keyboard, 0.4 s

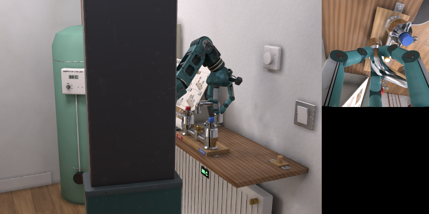R 216 357 1392, 0 100 0, -99 0 -13, 14, tips 0 -14 152, 14 8 152, -14 8 152. Base. Camera 1458, 0 24 97, 100 0 0

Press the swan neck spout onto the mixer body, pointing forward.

> a51 f6 w21 q16
